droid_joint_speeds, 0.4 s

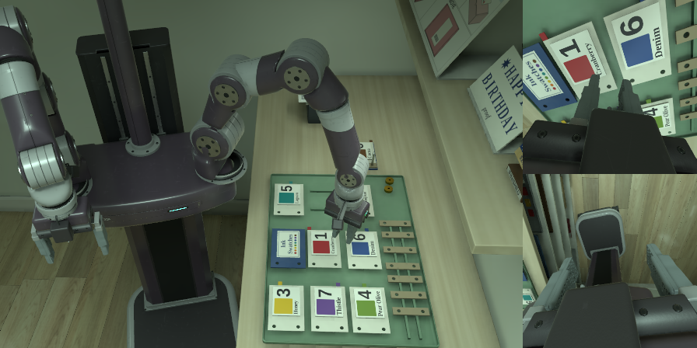R joints -14 -2 2 124 0 55 14, 327 -123 309, 0 0 -100, 0 -100 0, 94. L joints 60 20 34 107 -2 19 78, 219 468 88, -1 0 -100, 69 73 -1, 28. Torso joints 718. Base. Camera 1040 132 1122, -72 12 -69, 18 98 -3

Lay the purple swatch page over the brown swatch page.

[0.00, 0.00, 0.00, 0.00, 0.00, 0.00, 0.00, 0.00, -0.79, 0.24, -0.05, -0.26, -0.02, 0.05, 1.62, 0.70, 0.000, 0.000, 0.000, 0.000]
